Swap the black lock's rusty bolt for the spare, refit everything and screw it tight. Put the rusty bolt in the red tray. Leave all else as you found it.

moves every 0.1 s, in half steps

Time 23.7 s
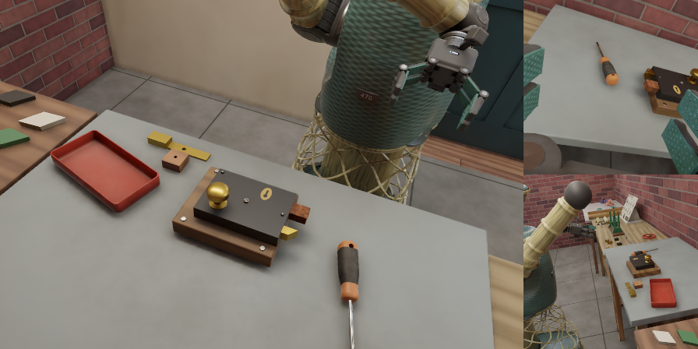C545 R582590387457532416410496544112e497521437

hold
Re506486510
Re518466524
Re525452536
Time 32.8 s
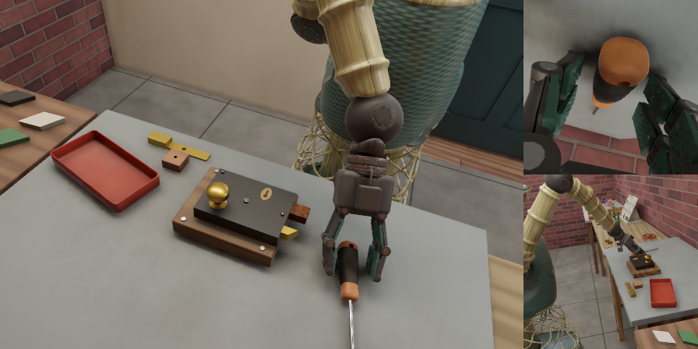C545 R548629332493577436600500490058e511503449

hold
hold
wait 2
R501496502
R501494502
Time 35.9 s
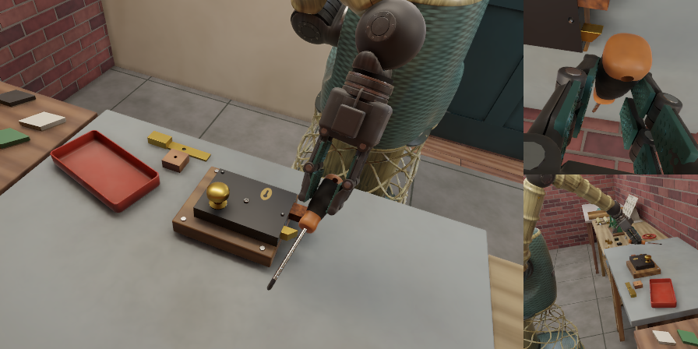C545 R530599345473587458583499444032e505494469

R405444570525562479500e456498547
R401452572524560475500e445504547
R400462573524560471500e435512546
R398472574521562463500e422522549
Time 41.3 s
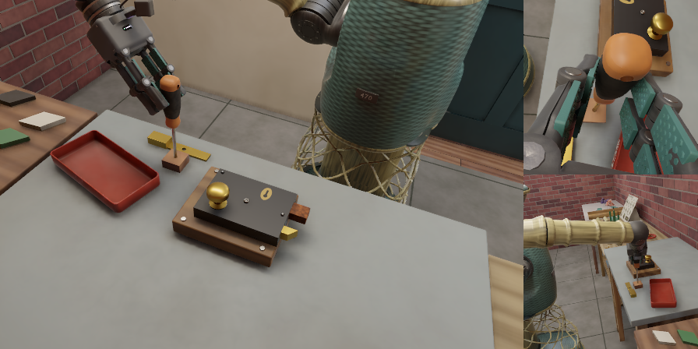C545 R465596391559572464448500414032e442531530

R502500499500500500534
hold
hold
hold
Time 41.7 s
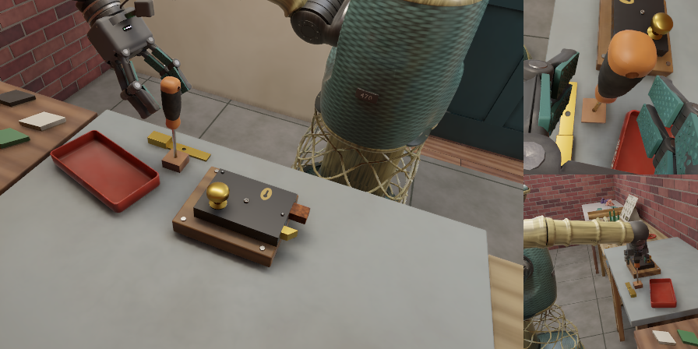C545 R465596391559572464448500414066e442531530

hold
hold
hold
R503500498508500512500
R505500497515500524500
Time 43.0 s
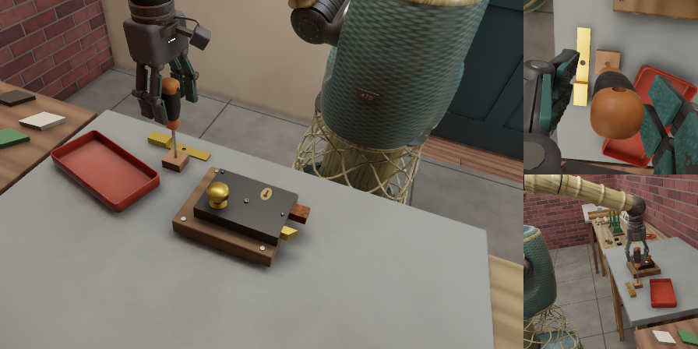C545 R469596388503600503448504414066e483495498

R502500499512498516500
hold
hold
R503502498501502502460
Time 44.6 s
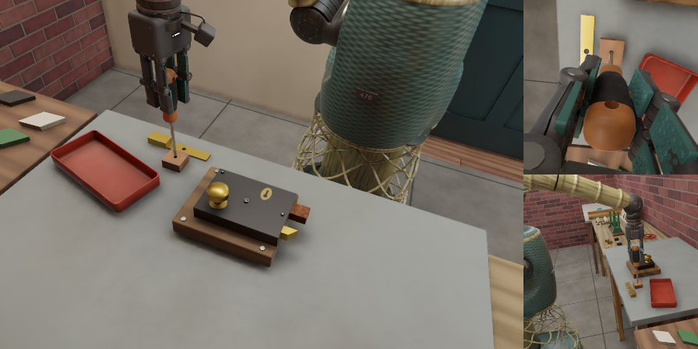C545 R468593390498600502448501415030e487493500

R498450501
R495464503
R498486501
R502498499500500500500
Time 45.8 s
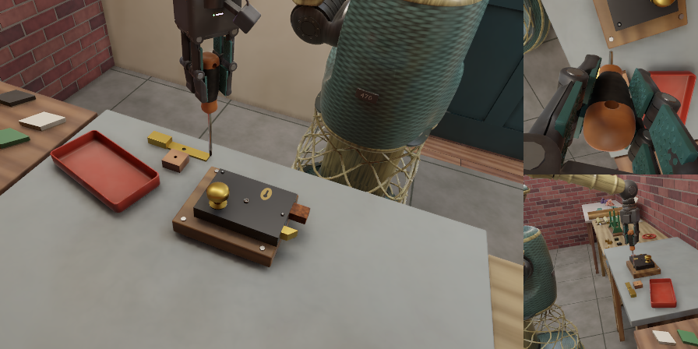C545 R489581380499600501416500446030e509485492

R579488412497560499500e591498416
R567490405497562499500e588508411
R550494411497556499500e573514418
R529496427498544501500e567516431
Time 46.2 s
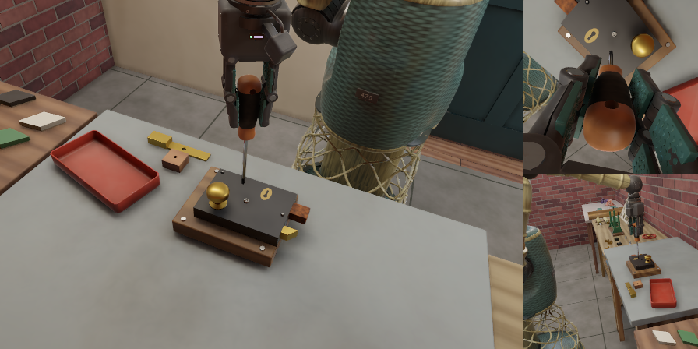C545 R504579361500600501401500487030e528486473

R512498459498526501500e545510459
R503498486e517504486
Re503500501
R497498502497500499500
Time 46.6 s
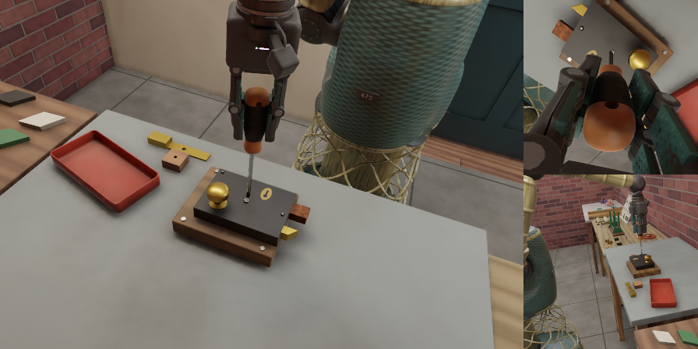C545 R505579355499600500400499499030e534487468

hold
R500498500500500500500
hold
R498504504
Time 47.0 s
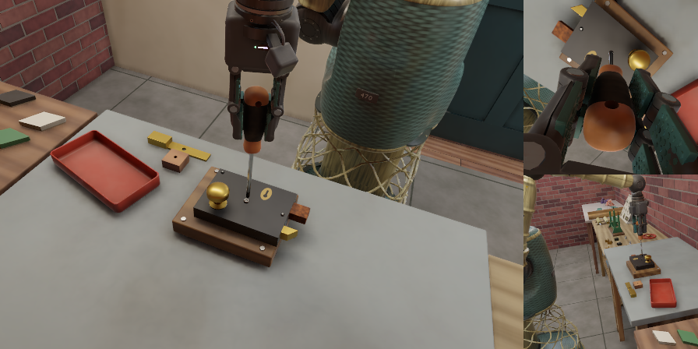C545 R505579355500600500400500499030e533487468

R500508507
R499512506e509500499
R499514503e518502491
R503514501e522502490
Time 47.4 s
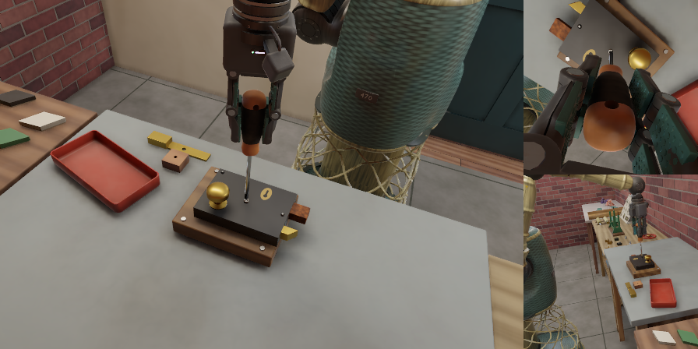C545 R505581356500600500400500499030e535487468

R503508501e522502490
R500506500e515502493
hold
hold
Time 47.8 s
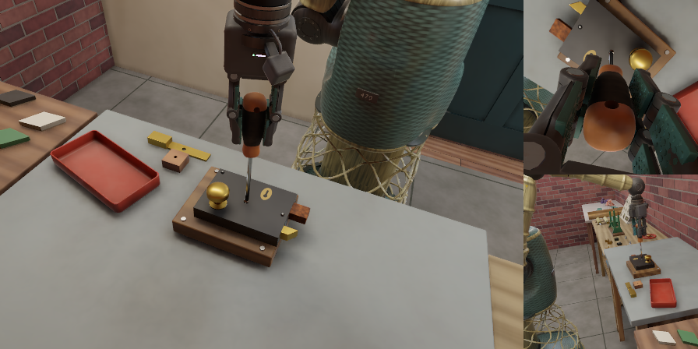C545 R505582357500600499400500499030e538487467

R500508500501460502500
R500508500501420502500e431502515
R498508501500402500500e409504520
R497508499501402497500e403510519
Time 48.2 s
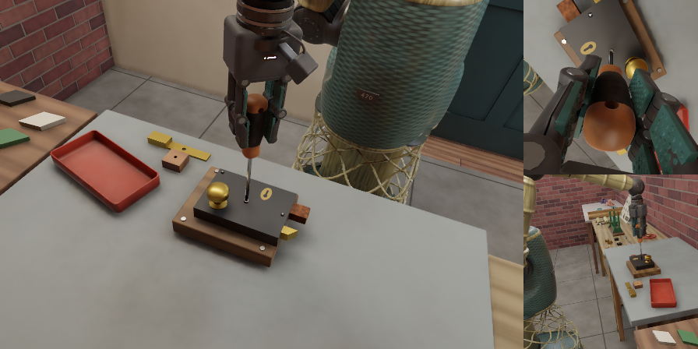C545 R505582357498600500407498463030e528488469

R499506498501404497500e406514517
R501506497499402498500
R499506498500402496500
R500504500500404496500e408528509
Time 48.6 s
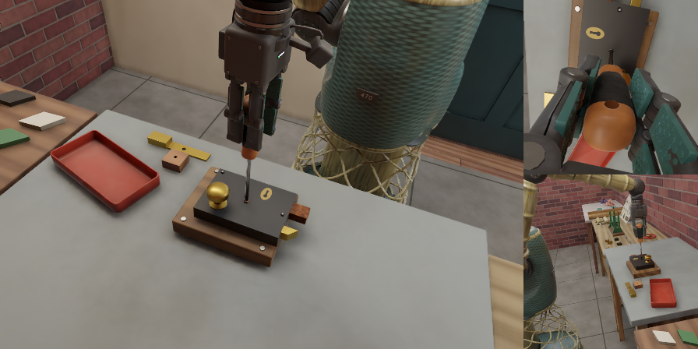C545 R505582356498600500455499411030e510491472

R502504499501402497500
R502504499501408497500e419534504
R502504499501444497500
R502504499501478497500
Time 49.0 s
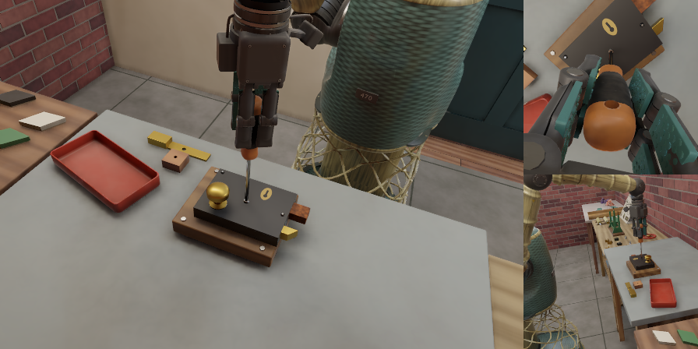C545 R504582356499600499522500402030e497496474

R503504501501496497500
hold
R502504499501494497500
R500504500501460497500
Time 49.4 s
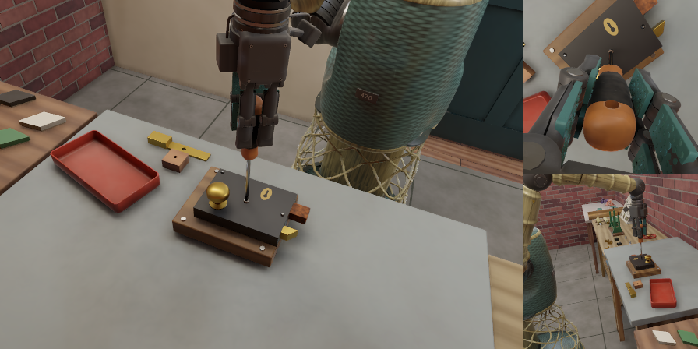C545 R504582356499600499524499403030e496496474

R499506498501424497500e437534498
R497506499501408497500
R497506499502404496500e429544493
R499506498502402499500
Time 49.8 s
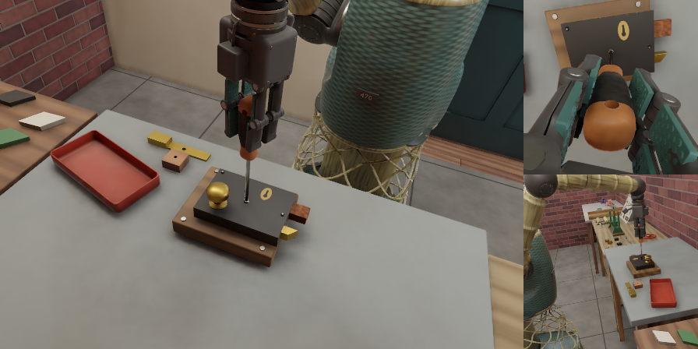C545 R504582356500600499577500437030e483503473

R502506499502404499500e441546490
R502506499500402500500
R500506500502402499500
R500506500502404499500e452546488
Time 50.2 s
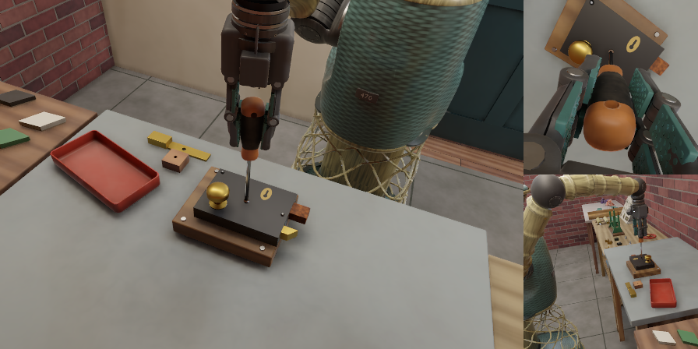C545 R504582356500600500600500503030e473512472

R502506499500410500500
R500506500500442500500
R500506500500478500500
hold
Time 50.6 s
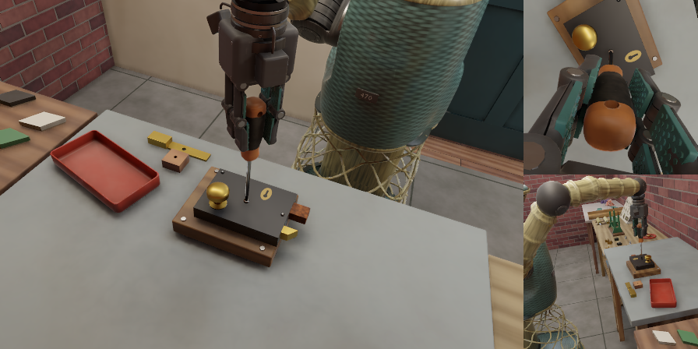C545 R504582356501600500589500545030e467517470

hold
R501506502500452500500e480524494
R504508502501404502500
R501508502500386500500e461548487
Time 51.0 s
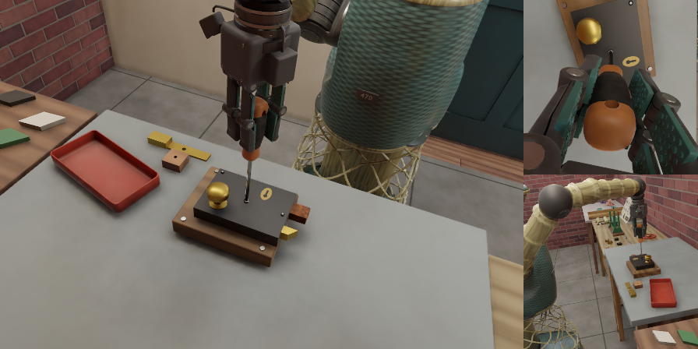C545 R505582356500600500576500565030e464521469

R501508502502388499500e461548484
R501508502502388499500e464548485
R501508502502388499500e468546487
R502508503502388499500e471546488
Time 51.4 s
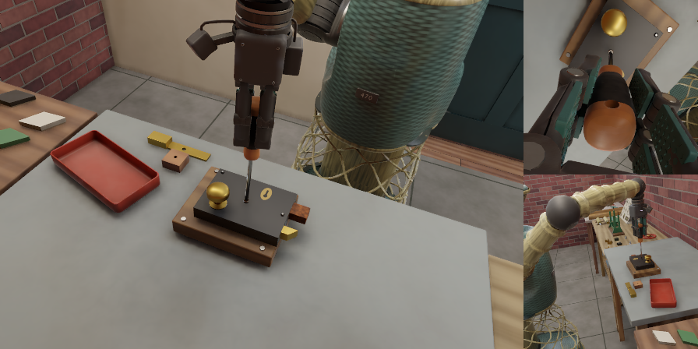C545 R505582356499600500494500600030e458530467

R502508503502388499500e472544489
R499508503502388499500e474544488
R499508503502388499500e475544487
R499508503502390499500e478542488
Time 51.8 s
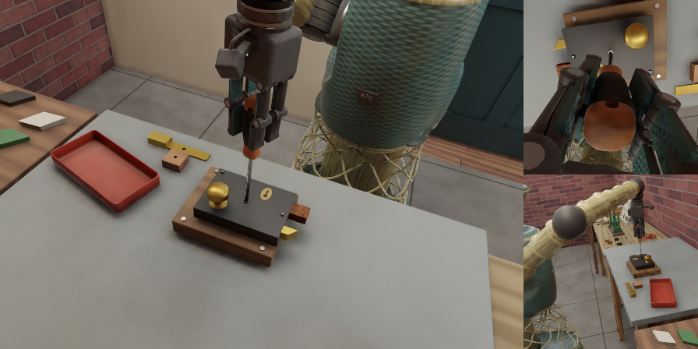C545 R505582357499600499430500571030e452538465

R499508503502392499500e481540486
R498508501503392498500e483540485
R498508501504394500500e484538486
R501508502503406501500e487534487
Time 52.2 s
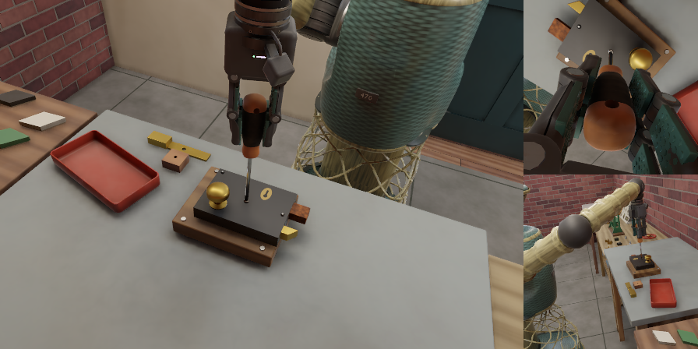C545 R505582357499600499401499489030e449545462

R501508502502446499500
R501508502503482498500
hold
hold
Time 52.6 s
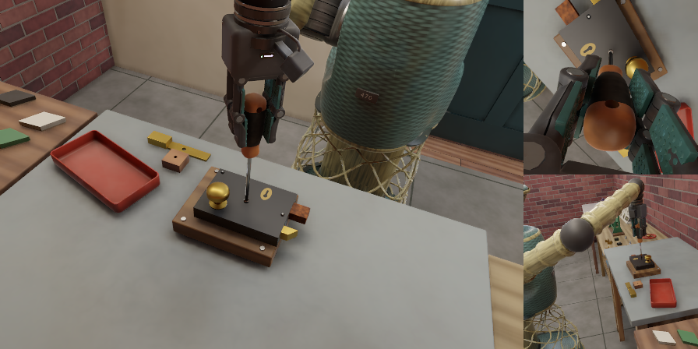C545 R504582357499600498406499466030e448548462

R502494499503516498500
R499484498503536498500
R502480499502568499500e515472502
R504484500500594500500e517466508
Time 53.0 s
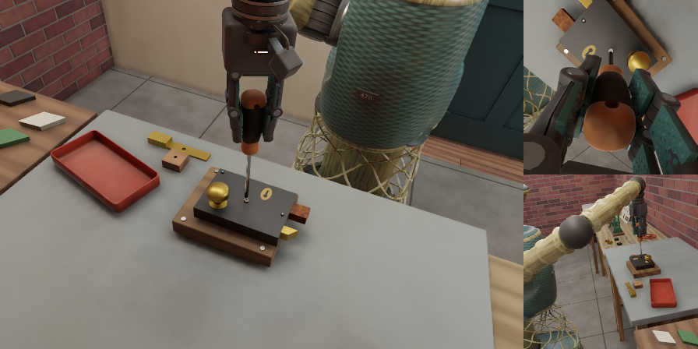C545 R504580357500600500401500484030e450544462

R502492499500606500500e516464511
R500496500500610500500e517462513
R502498499500610500500
R502498499500608500500e519464512
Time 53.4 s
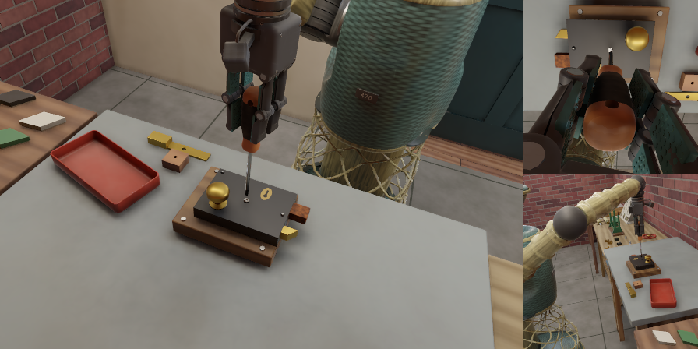C545 R505579357500600500425500566030e454536465

R502498499500608500500
R502500499500610500500e522464512
R502498499500610500500
R502498499500610500500e526462512
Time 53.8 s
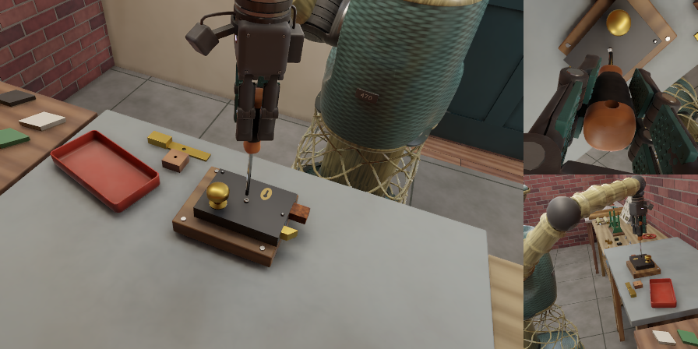C545 R505579356500600500497500600030e459528467

R500498500500610500500
R500498500500612500500e531458511
R500498500500614500500
R499498498500616500500e538456511
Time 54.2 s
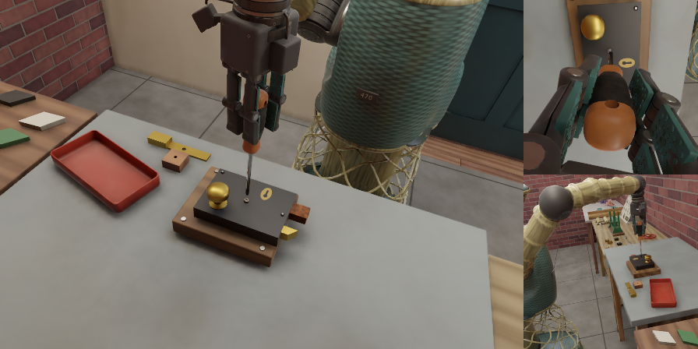C545 R505579356500600500572499569030e465519470

R500498500500614500500
R500498500500614500500e545456511
R500498500500616500500
R500498500500616500500e553456509
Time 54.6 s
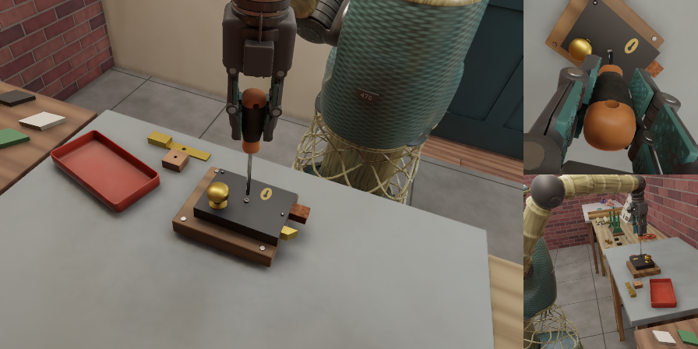C545 R505579356501600500600499503030e475509473

R500498500500616500500
R500498500500614500500e563456505
R501498502500616500500
R501498502500614500500e572458502
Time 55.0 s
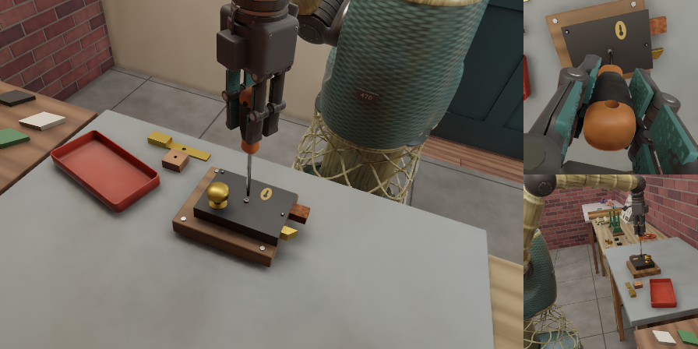C545 R504579356501600500559499419030e489500474

R501498502500614500500
R501498502500614500500e583462497
R501498502500614500500
R503500501500614500500e591472490
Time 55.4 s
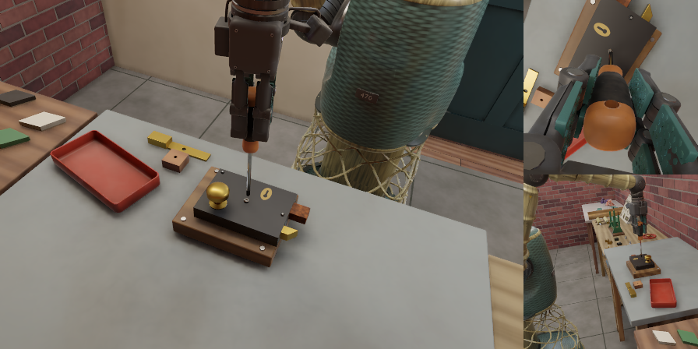C545 R504579356500600499478499403030e506492474

R503500501500614500500
R500498500500614500500e595480482
R503498501500614500500
R503498501500616500500e598492475
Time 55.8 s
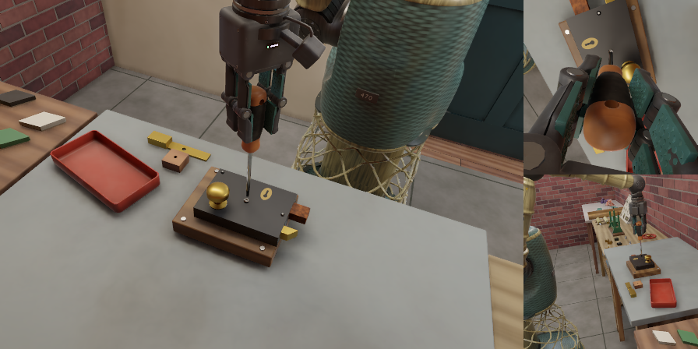C545 R505579356500600499412500453030e527487471

R503500501501590502500
R500498500501542502500
hold
hold
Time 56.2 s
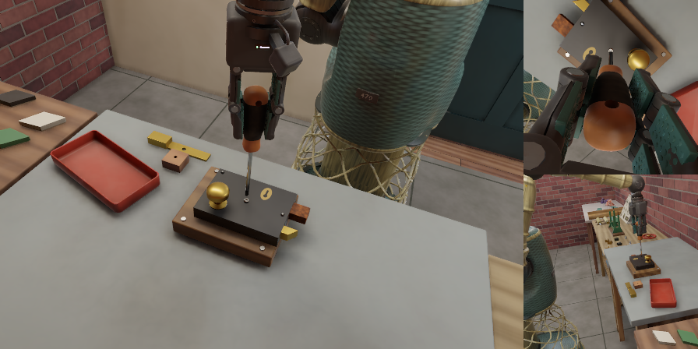C545 R505579356499600500400499491030e537487468

R500500500499500498500
hold
hold
R503506501
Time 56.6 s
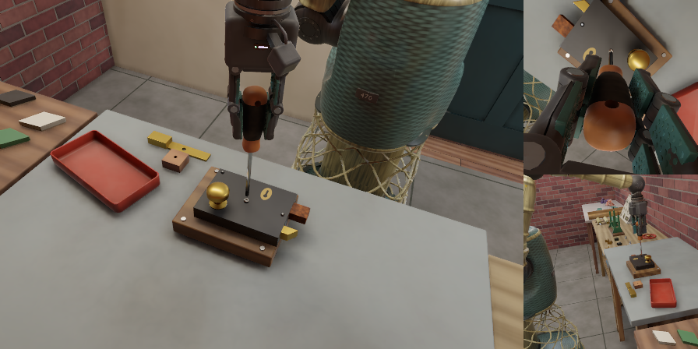C545 R505579356500600499400500492030e537487468

R503514501
R503518501
R500516500500492500500
R500512500500452500500
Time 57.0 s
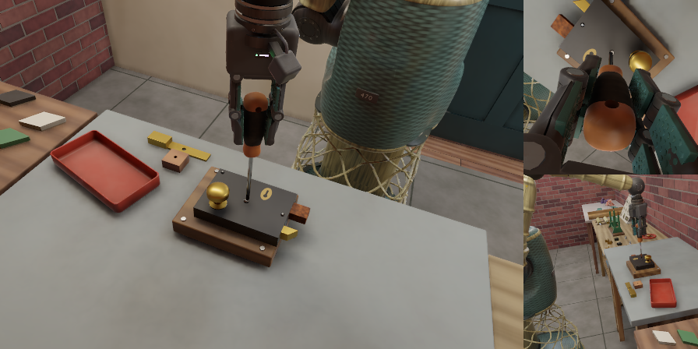C545 R505582357500600499401499489030e536487468

R500512500503408501500e415506516
R497512499502386499500e390512520
R496512500502382496500e383520518
R497512499501380497500e385526514
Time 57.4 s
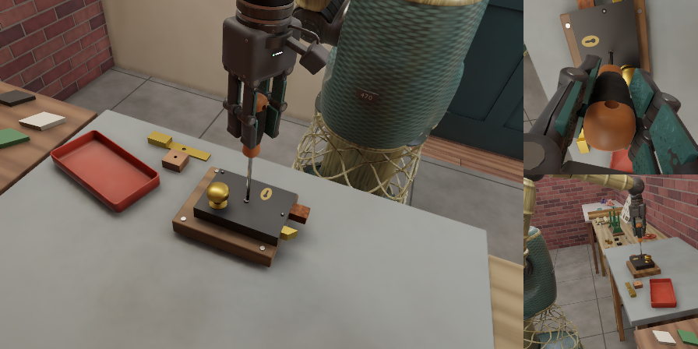C545 R505581357499600499434498425030e518489472

R499512498502380499500e390532510
R499512498503380498500e393538504
R497512499502380496500e397542502
R500508500502380496500e401546501
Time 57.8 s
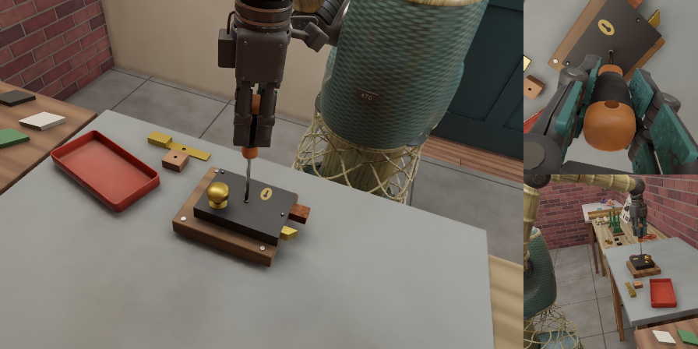C545 R504582356499600499516500401030e498495474

R500508500501382497500e409550499
R502506499502380499500e416552494
R500506500503380498500
R500506500502380496500
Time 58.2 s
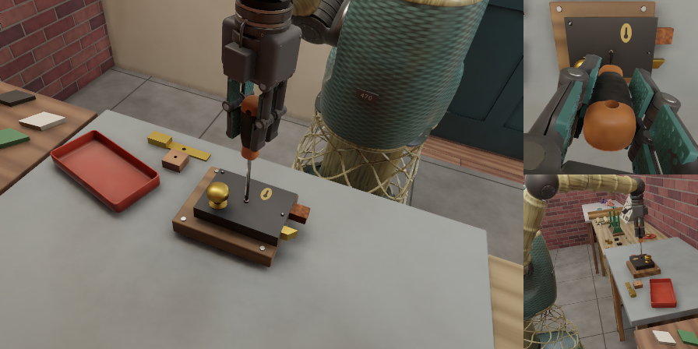C545 R505582356499600499586501449030e481505473

R500506500502380496500e431556489
R500506500502380499500
R500506500502382499500e441556485
R501506502502384499500
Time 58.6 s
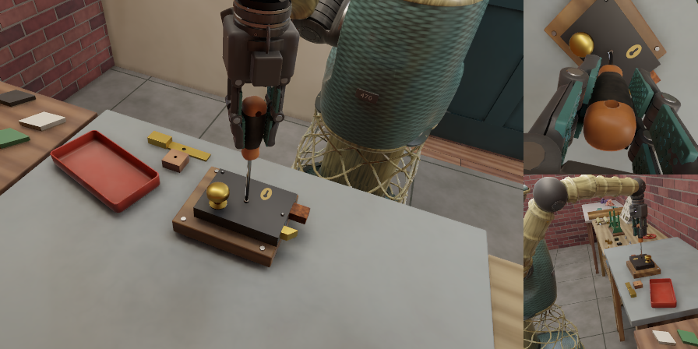C545 R505582356499600500595501533030e469515471

R501506502502384499500e453552485
R501506502502386499500
R500506500502388499500e463550486
R500506500502388499500
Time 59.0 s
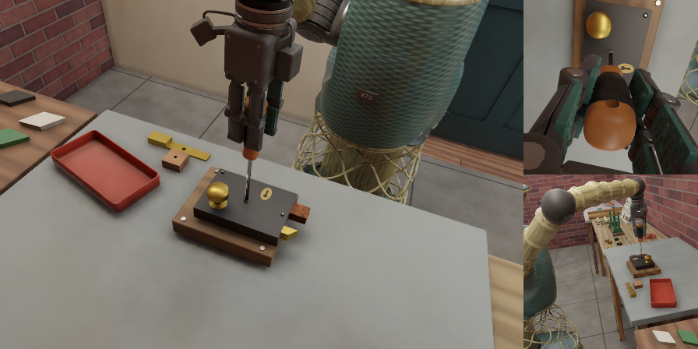C545 R505582356499600500539501592030e461524469

R500506500502388499500e467548485
R501506502502386499500
R501506502502384499500e471546488
R501506502502388499500
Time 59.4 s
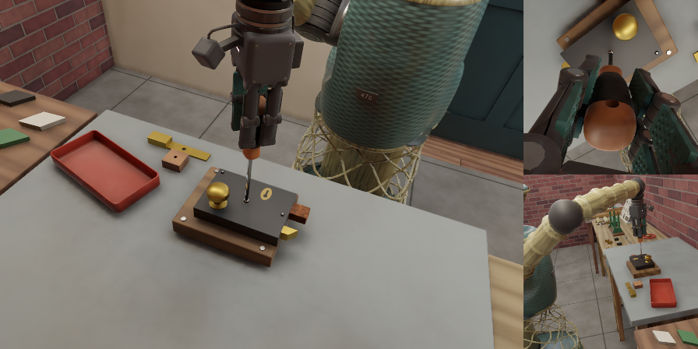C545 R505582356499600499459500591030e455533466

R501506502502388499500e474546486
R501506502502390499500
R498506501503392498500e480542487
R498506501503392498500
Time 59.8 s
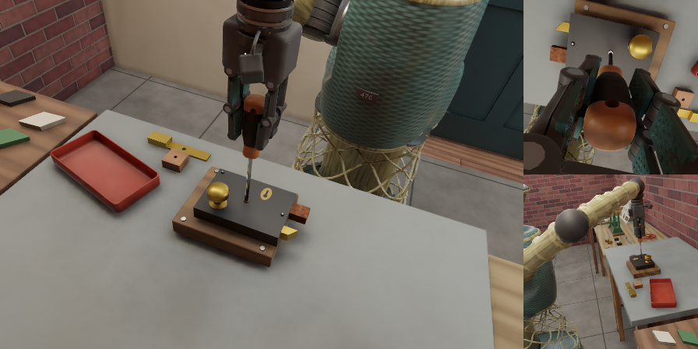C545 R505582357499600499406499533030e451541464

R498506501502392499500e483542487
R499506503502398499500
R498506501502436499500
R500506500
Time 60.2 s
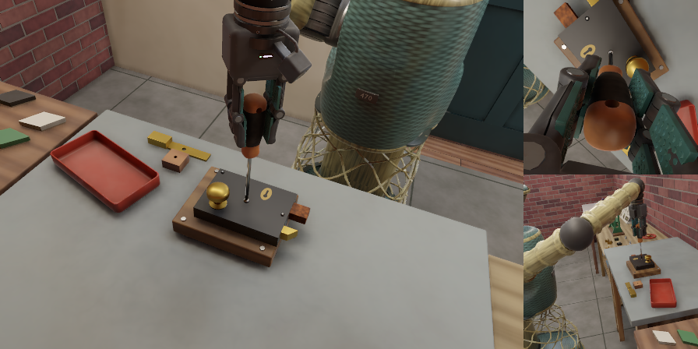C545 R504582357500600498405499468030e448547462

hold
hold
R500494500503514501500
R499482498502534499500e508488497
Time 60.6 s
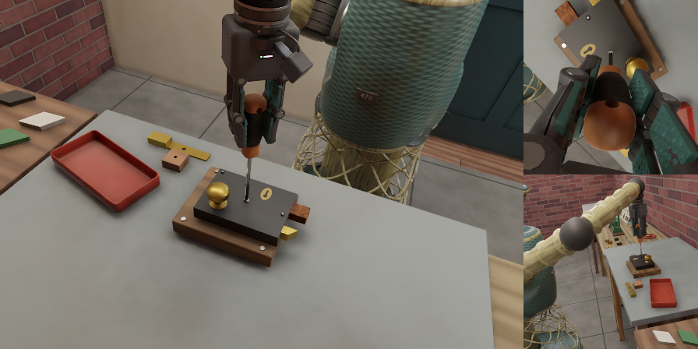C545 R504582357500600499405499470030e449546462

R500478500502566499500e511478502
R503484501502594499500e516466506
R502492499500606500500e516462511
R502496499500610500500e517464513
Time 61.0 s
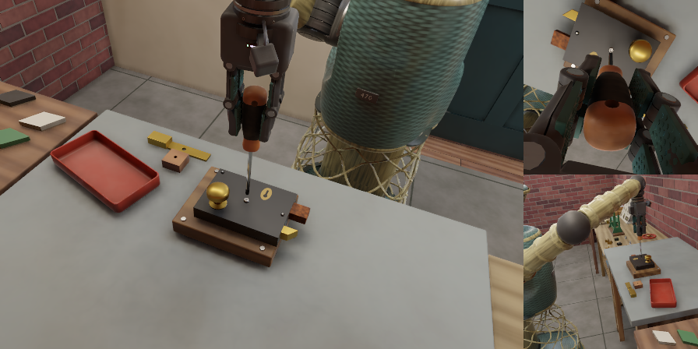C545 R505579356500600500405500531030e452540463

R500498500500610500500
R500498500500610500500e520462513
R502498499500610500500
R502500499500608500500e521464510
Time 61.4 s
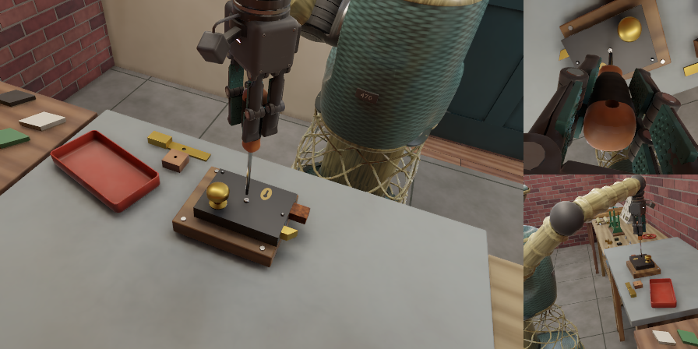C545 R505579356500600500458500591030e456532466

R500498500500608500500
R500498500500610500500e525462513
R500498500500612500500
R500500500500614500500e532460513
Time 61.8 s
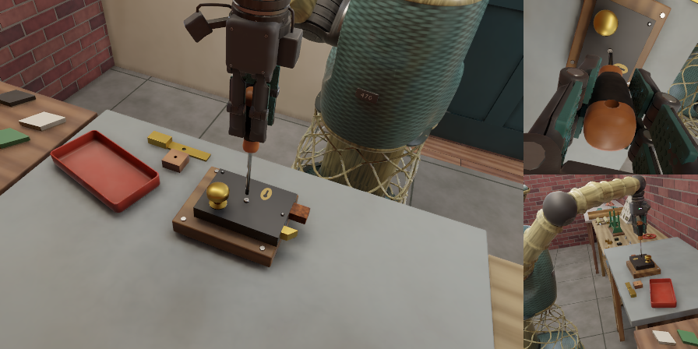C545 R504579356500600500527500596030e461524469

R500498500500614500500
R500498500500614500500e536456512
R501496502500614500500
R501498502500616500500e545456511
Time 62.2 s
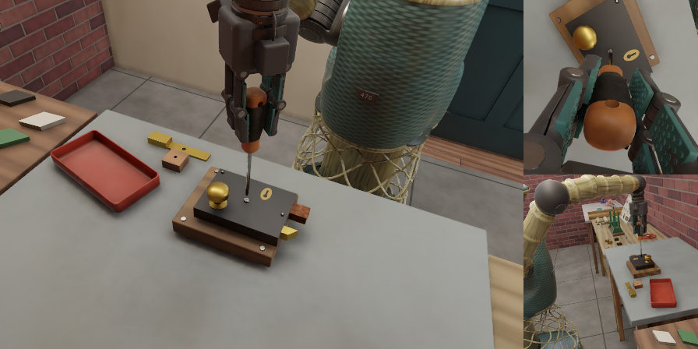C545 R504579356501600500594499534030e469514472

R501498502500616500500
R500500500500614500500e553456509
R502498499500614500500
R501498502500614500500e563454505
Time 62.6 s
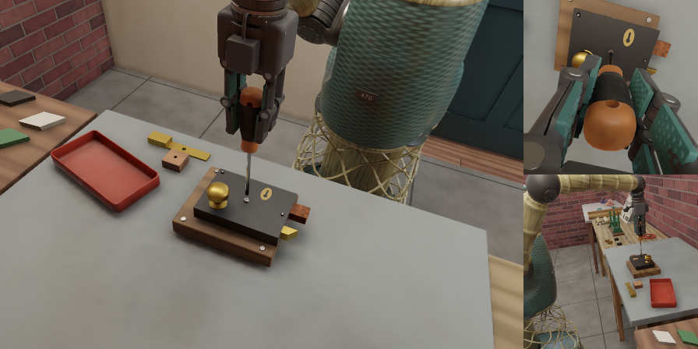C545 R504579356501600500592499461030e481505474

R501498502500616500500
R501498502500616500500e572458502
R503498501500616500500
R503498501500614500500e583462497
